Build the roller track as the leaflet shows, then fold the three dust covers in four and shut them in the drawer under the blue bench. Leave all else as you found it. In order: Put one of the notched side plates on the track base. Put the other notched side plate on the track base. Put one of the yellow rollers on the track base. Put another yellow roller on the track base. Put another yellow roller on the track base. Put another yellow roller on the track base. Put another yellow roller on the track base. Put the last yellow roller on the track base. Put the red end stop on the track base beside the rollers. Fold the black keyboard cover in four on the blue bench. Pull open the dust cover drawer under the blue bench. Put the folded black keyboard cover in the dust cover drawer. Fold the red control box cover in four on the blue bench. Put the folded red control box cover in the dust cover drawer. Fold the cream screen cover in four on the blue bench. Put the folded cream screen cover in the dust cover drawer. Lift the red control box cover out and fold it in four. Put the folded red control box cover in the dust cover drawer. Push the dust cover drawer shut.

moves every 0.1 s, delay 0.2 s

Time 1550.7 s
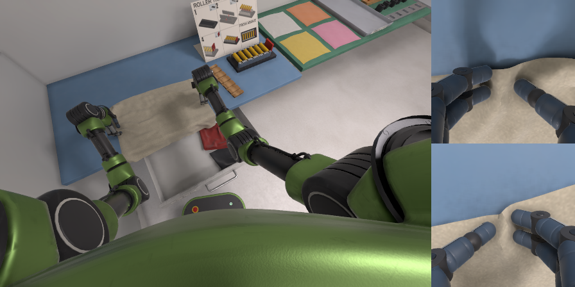C566 R483680402501600498528498404017t500483644i512517646m488518646e528632310 L376680353500600498478502598020t500518644i512482646m488481646e427646268 E491566

Rt500498501i500499500m500499500 Li500502500
Rt500502500 Lt500501501i500500501
Rt500507498i500495498m500495498 Lt500502501m500499501
Rt500502499i500498499m500498499 Lt500502502i500499501
Rt500498501i500500501m500500501 Lt500503502
Rt500496502m500502501 L501500499m500499501
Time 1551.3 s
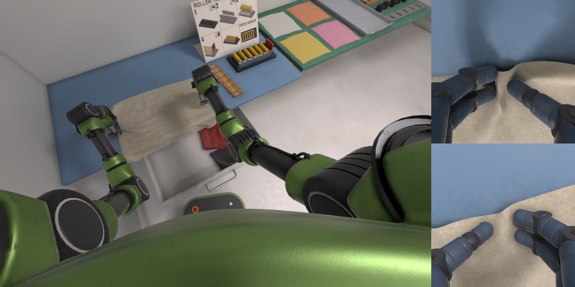C566 R483680402501600498528498404018t500483645i512518646m488518646e528632309 L376680353500600497478503598010t500513643i512485645m488486645e427646268 E491566

Rt500495502i500501501
hold
hold
Rt500502499i500497499m500498499 Lt500499500i500502500m500502500
Rt500509497i500492498m500492498
Rt500516494i500487496m500487496
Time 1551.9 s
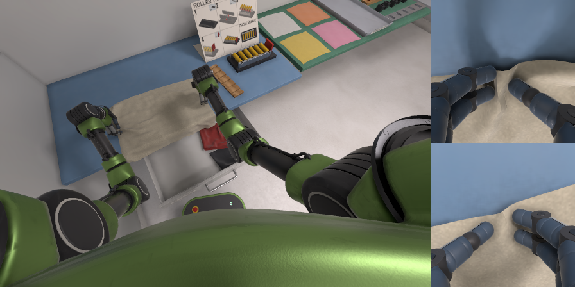C566 R483680402501600498528498404019t500482645i512518647m488518646e528632310 L376680353500600498478502598012t500514644i512485646m488485646e427646269 E491566

R501501499t500516493i500487495m500487495 L501501499
Rt500515493i500487495m500487495 Lt500497499i500504499m500503499
Rt500509496i500491496m500491497 L501502499t500493497i500507498m500507498
Rt500512494i500488495m500489496 Lt500486493i500512495m500512495
Lt500482491i500515494m500515494
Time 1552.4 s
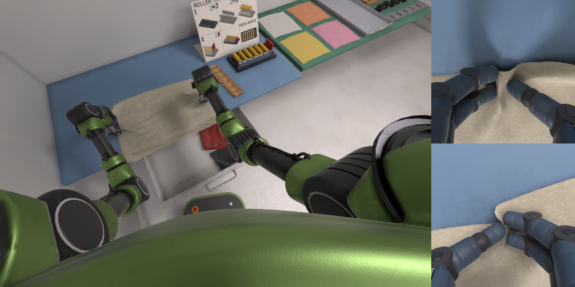C566 R482683403501600498528498404000t500494641i512508644m488508643e526634311 L374682355500600498479502598007t500512644i512487646m488487646e425649270 E491566

Rt500511495i500489496 Lt500486493i500512495m500511495
Rt500514494i500488495m500488495 Lt500483492i500514494m500513495
R501500500t500517491i500485493m500485493 Lt500479488i500517491m500516492
Rt500518489i500484492m500484492 Li500518491m500517492
Rt500519488i500482491m500482491 L501501499t500479487
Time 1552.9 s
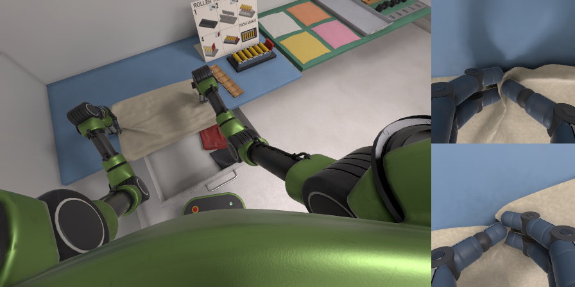C566 R484680402501600498528498404000t500495641i512507644m488507644e528632309 L376680353500600497478503598000t500507642i512492644m488492644e427646268 E491566

hold
R501501499
hold
hold
hold
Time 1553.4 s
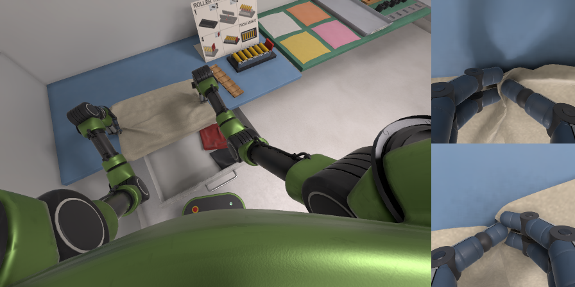C566 R484680402501600498528498404000t500496641i512506644m488507644e528632310 L376680353500600498478503598000t500507642i512492644m488492644e427646268 E491566

hold
hold
hold
R500497499 L501498499
R500493499 L501494499
R500490499 L500491499
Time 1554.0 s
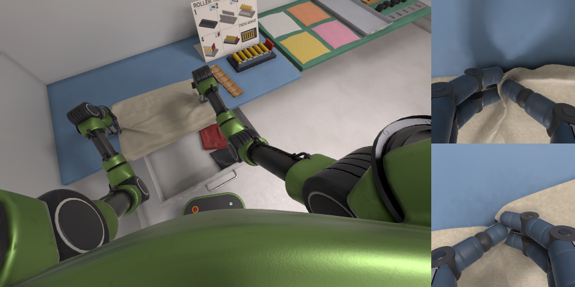C566 R484680402501600498528498404000t500496640i512506644m488507644e528632310 L376680353500600497478503598000t500507642i512492644m488492644e427646268 E491566

R501487499 L500487500m500517492
R501485499 L501484499
R501482499 L502481499
R500479499 L502479500
R500477499 L502477500
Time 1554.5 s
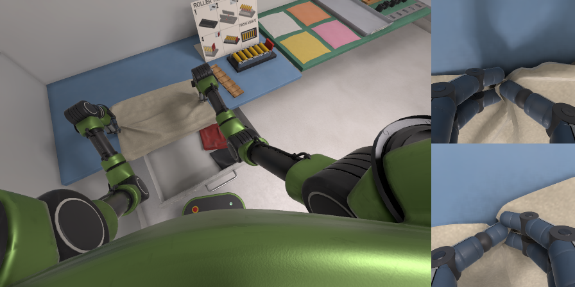C566 R484677402501600498528498404000t500496640i512506644m488506644e528631309 L376677353500600497478503598000t500505641i512493644m488493644e426646269 E491566

R500476499 L502476500
R500476499 L502476500
R501482498 L502482500
L501488499
hold
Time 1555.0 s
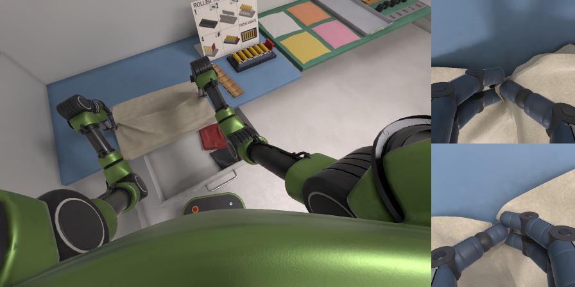C566 R483669402501600498528498404000t500496640i512506644m488506644e527630310 L376669353500600498478503598000t500505641i512493644m488493644e425645271 E491566

R501498499
hold
hold
hold
hold
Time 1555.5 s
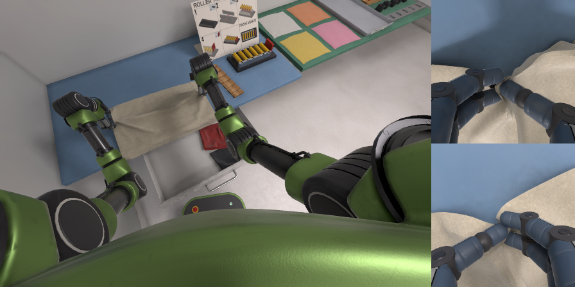C566 R483666401501600498528498404000t500496640i512506644m488506644e527630311 L376666353500600497478503598000t500505641i512493644m488493644e425644272 E491566

hold
hold
hold
hold
hold
R501490502502501501500 L500490505502501501500
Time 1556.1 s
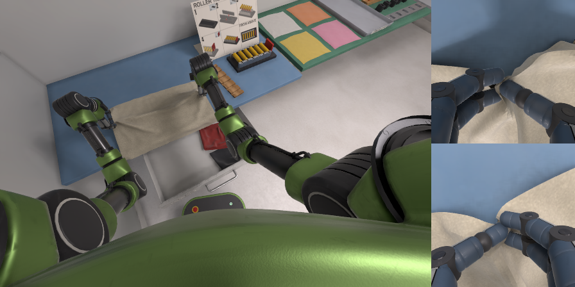C566 R483666401501600498528498404000t500496640i512506644m488506644e527630311 L376666353500600497478503598000t500505641i512493644m488493644e425644272 E491566

R501480506504501502500 L499480510503501502500
R501472508505502503500 L498472515505502502500
R501469509506502503500 L498469516505502502500
R501468510506502503500 L498467517506502502500
R501468510507502503500 L498467517506502503500
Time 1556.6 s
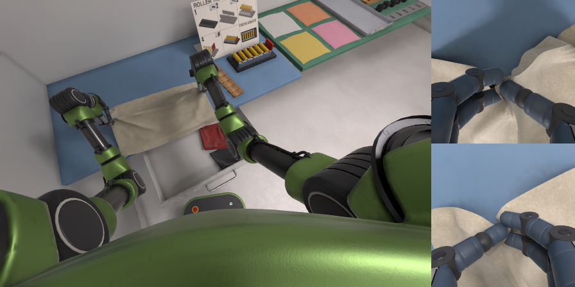C566 R483661403499600501527502404000t500496640i512505644m488506644e527630311 L376661357499600501480499598000t500505641i512493644m488493644e424643274 E491566

R502468510507502503500 L497467517506502503500
R502468509507502503500 L497468517506502503500
R502468509507502503500 L497468517506502502500
R501468509507502503500 L498468517506502502500
R502469510507502503500 L498469519506503502500
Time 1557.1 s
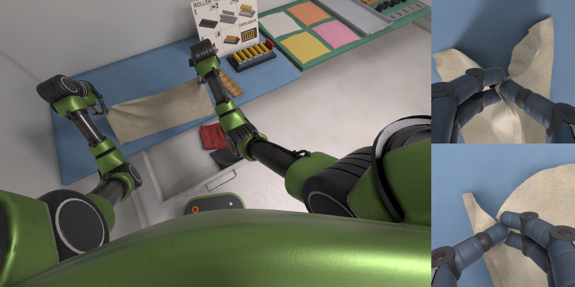C566 R483649408495599511524512404000t500496640i512505644m488506644e527628313 L374649364496600508483491598000t500505641i512493644m488493644e421640279 E491566

R503471511506503503500 L499470521506503503500
R505473514506503502500 L500473526506503502500
R507477516506503502500 L502476531507503502500
R508480518507503501500 L504479537508503502500
R510482520507504501500 L505482540508504501500
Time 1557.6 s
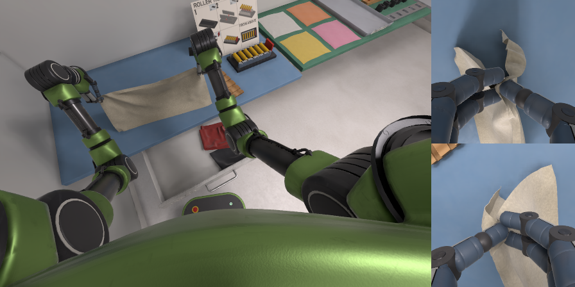C566 R484638413492598519520521404000t500496640i512505644m488507644e526626315 L373638372493598516486483598000t500505641i512493644m488493644e417636285 E491566

R510483521507504501500 L506483542508504501500
R511484521507504501500 L506483542508504501500
R511484521507504501500 L506483542508504501500
R512484521507504501500 L506483542508503501500
R511483521507504501500 L505483543508503502500
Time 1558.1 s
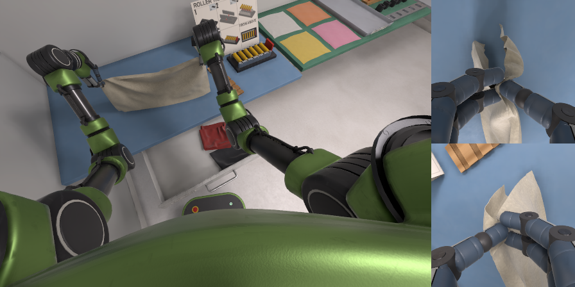C566 R486634422492596528515529406000t500496640i512505644m488507644e525626319 L373634390493596526492473596000t500505641i512493644m488493644e414633294 E491566

R511484520507504501500 L506484543508504502500
R511484521507504501500 L506484543508504502500
R511484521507504501500 L506483543508504501500
R512484521507504501500 L506483543508504501500
R511484519507504500500 L505484540508503501500
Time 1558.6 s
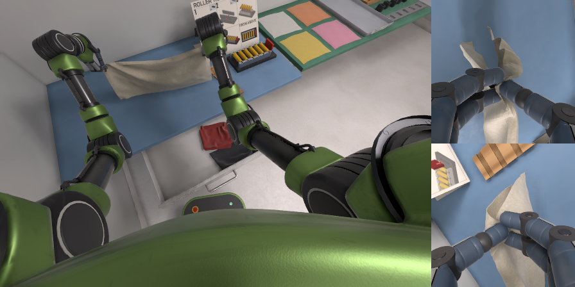C566 R489628431493593537510538408000t500496640i512505644m488507644e525623323 L375628407493593536497464593000t500505641i512493644m488493644e413625302 E491566

R508488514 L504488529
Rt500518489
L502496506502501501500
hold
hold
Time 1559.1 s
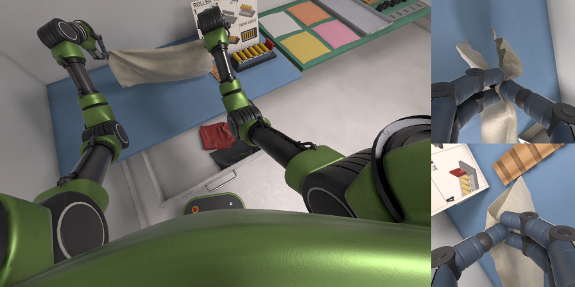C566 R492623437494590543506544410000t500497640i512505644m488507644e526620325 L376623420494590543500457590000t500505641i512493644m488493644e413618309 E491566

hold
hold
hold
hold
hold
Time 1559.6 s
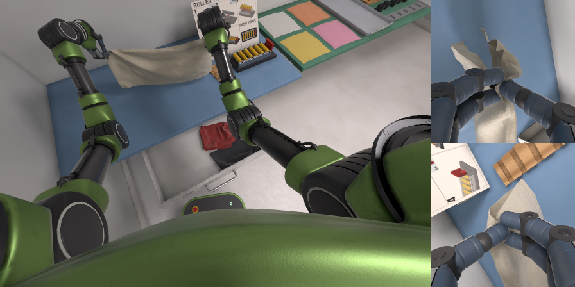C566 R492623437494590544506544410000t500497640i512505644m488507644e526620325 L376623421493590544501456590000t500505641i512493644m488493644e413618309 E491566

hold
R502499499500500501500
hold
R502503494 L502502494
R503508486499500500500 L503508486499500499500
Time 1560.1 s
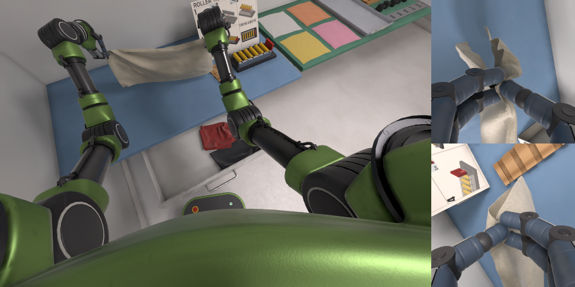C566 R492623437494590544506544410000t500497640i512505644m488507644e526620325 L376623420493590544501456590000t500505641i512493644m488493644e413618309 E491566

R504514479 L503514479
R505517475498501500500 L503517475498499499500
R505518474 L503518473
R505518474 L504518473498499500500
R505519474498501500500 L504518473
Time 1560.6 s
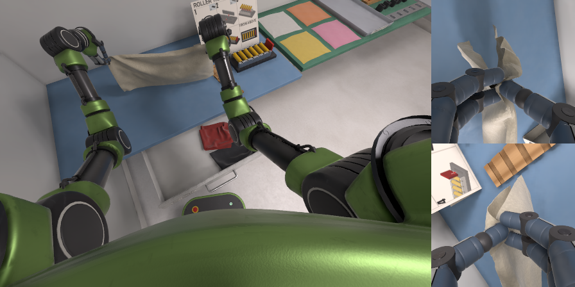C566 R493627432494590543505543410000t500497640i512505644m488507644e527624322 L377627415494590542500457591000t500505641i512493644m488493644e413622306 E491566

R505520474 L504518474498499500500
R505520474 L503519474
R505519475498500500500 L504519475
R505520475 L504520475499500499500
R505520476 L504520476499500499500
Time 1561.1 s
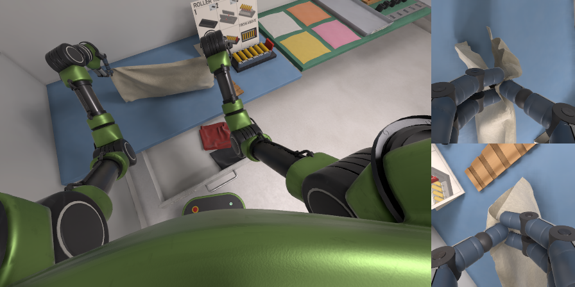C566 R495635422494591541504541409000t500497640i512505644m488507644e529632314 L378635405494591541499459591000t500505641i512493644m488493644e416630298 E491566

R505521476 L504520476498500499500
R504520477499500500500 L504520477
R504520477 L504519477
R504521477498500500500 L504520477499500500500
R504520477 L504520476
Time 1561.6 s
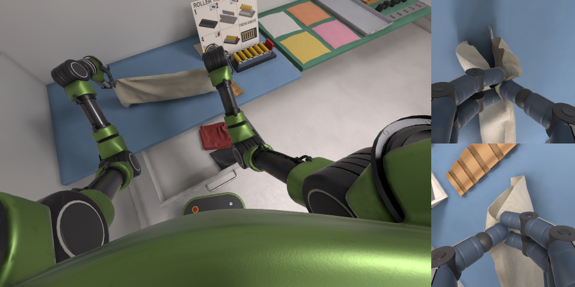C566 R496643413494592539505540408000t500497640i512505644m488507644e532639306 L379643396495592539499461592000t500505641i512493644m488493644e418637290 E491566

R504520477 L504520477499500500500
R504521477499500500500 L505520477
R505521476 L505520477498500500500
R505521476499500500500 L505521476
R505522476498500500500 L504521476
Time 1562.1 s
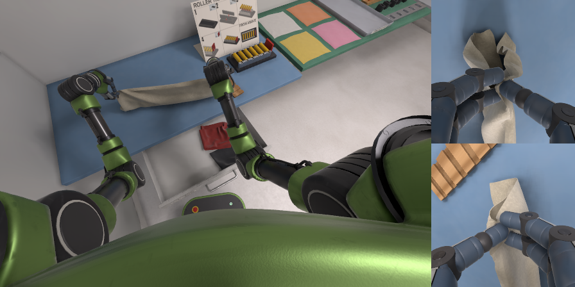C566 R497651404494592538505538408000t500497640i512505644m488507644e535644297 L380651387494592538499462592000t500505641i512493644m488493644e421643282 E491566

R504523476 L504523475498500500500
R504523475498500499500 L504523475
R504523475 L504523475
R504523475498500500500 L505523475498500500500
R505524475498500500500 L505523475
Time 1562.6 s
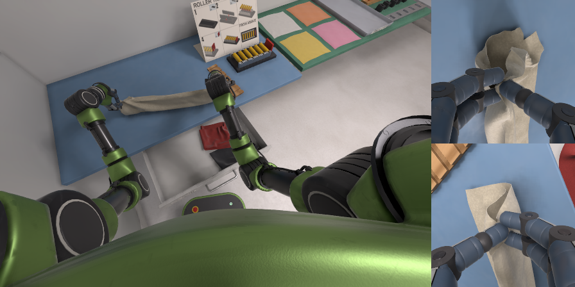C566 R499660395495593536505536407000t500497640i512505644m488507644e538648289 L382660378494593536499464593000t500505641i512493644m488493644e425647274 E491566

R505523475 L504523475498500500500
R505523475498500500500 L504523475
R504524475 L504523475498500499500
R504523476498500500500 L504522475
R504522476 L504521476
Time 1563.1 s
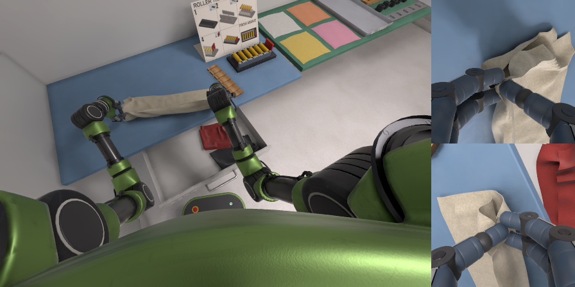C566 R500669386495594534505534406000t500497640i512505644m488507644e542652279 L383670369495594534499466594000t500505641i512493644m488493644e429651265 E491566

R504520478 L504520478498500500500
R504517480498500500500 L504517480
R503514482 L503514482498500500500
R503512483498500499500 L503512483
R502509487 L502508487
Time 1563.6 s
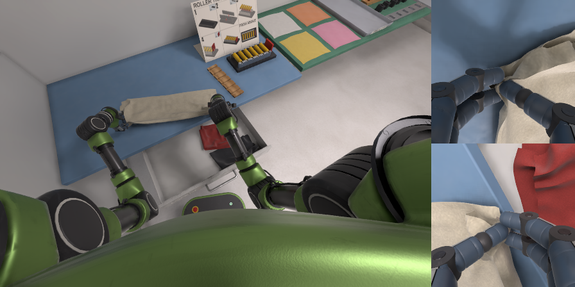C566 R501676373495595532506532406000t500497640i512505644m488507644e546652267 L384676354495595532497468595000t500505641i512493644m488493644e434651252 E491566

L502505492499500500500
R501502496
hold
hold
hold
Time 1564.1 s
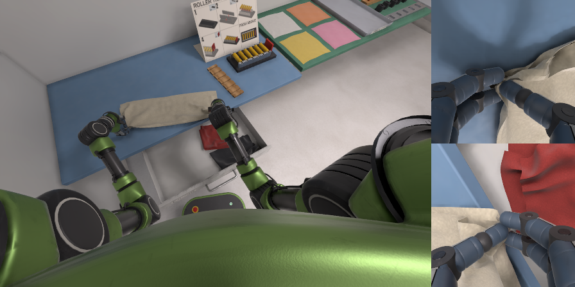C566 R501679369495595531506531405000t500497640i512505644m488507644e548652263 L384679351495595530497469595000t500505641i512493644m488493644e436652249 E491566

hold
R501499498t500516491i500485493m500484493 L501499498t500482490i500516492m500516492
Rt500514493i500487494m500487494 L500499497t500484491i500515493m500514493
R501500497t500509496i500492496m500491496 Lt500489495i500510496m500510496
R501500497t500497502i500502500m500501500 L500499497t500502501i500499500m500499500
R501500496t500488504i500509502m500508502 L501499497t500510504i500493502m500492502
R501499496t500486505i500510502m500509502 L501499496t500513504i500491502m500490502
R501499496t500486504i500511502m500510502 Lt500514504i500490502m500490502
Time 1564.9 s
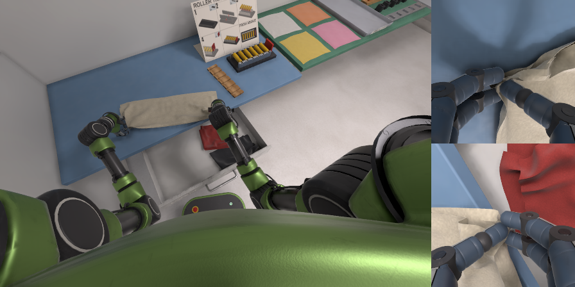C566 R503678372496595531505531405000t500496641i512507644m488507645e550652266 L386678355495595530498470595000t500506641i512492645m488493644e438651252 E491566

R500500496t500493501i500506501m500506500 L501499496t500507501i500494501
R500500496t500495500i500505500m500505500 Lt500505500i500495500m500495500
Rm500504500 L501500496t500503500i500496500m500496500
R501500497t500496500i500505500m500505500 Lt500504500i500496500m500495500
R501499497t500496500m500504500 L500499496t500504500i500496500m500495500
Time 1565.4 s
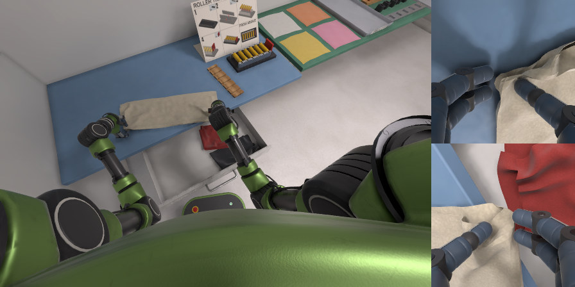C566 R501679367495595531506531405022t500480646i512518647m488518646e549652262 L384679349495595530497470595022t500520645i512481647m488481646e437652247 E491566

R501496496i500503500m500503500 L500498497i500496500
R501492496 L501496496t500502500m500496501
R501488496i500501500 L501492497m500496501
R501485496 L501488496m500499500
R501483498 L501485496
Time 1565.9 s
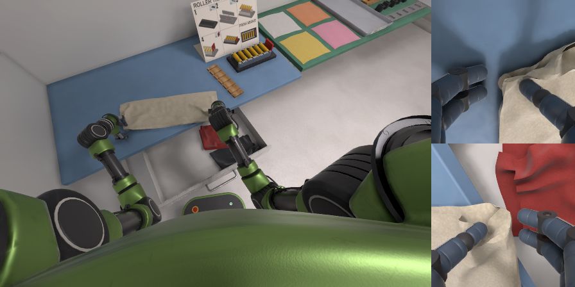C566 R502678366495595531506531405031t500475646i512523646m488524647e549652261 L384679348495595530497470595033t500525645i512475647m488476646e437652247 E491566

R501481500499501501500t500499500i500502500m500501500 L500483497500501500500t500501500
R502480508497505502500 L499481501499503501500
R504479516495510503500t500498500i500502500m500502500 L497480505497506501500t500502500i500498500m500498500
R505479523494513504500m500502500 L494478512495511502500
R506478527493515504500t500498500i500502500m500503500 L492477518492515503500t500502500i500498500m500498500
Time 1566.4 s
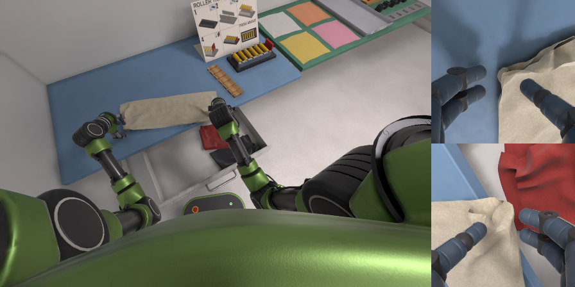C566 R502672366495595530505530405033t500474646i512525647m488524647e548652263 L384673347495595530498470595035t500526645i512475647m488475646e437652248 E491566

R506478528493515504500t500498500 L491476521491518504500
R506477529492515504500t500497500i500503500m500503500 L491475522490519504500t500502500i500498500m500498500
R506477529492515504500t500498500i500502500m500502500 L491475522490519504500
R506477529492516504500t500498500i500503500m500502500 L490474523491519504500t500502500i500498500m500498500
R507478529493516504500 L490474523491520504500m500498500
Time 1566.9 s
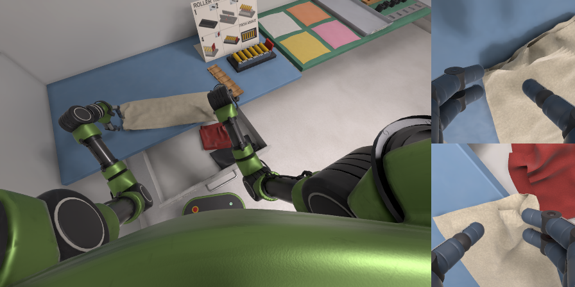C566 R506664379495597522485521403039t500471646i512527647m488528647e543649280 L383665358496598522518479596040t500529646i512472647m488472646e429648264 E491566

R507479527493515504500i500501500 L491475522491519504500
R505484520495511503500 L494481516493514503500i500499500
L497489508
hold
hold
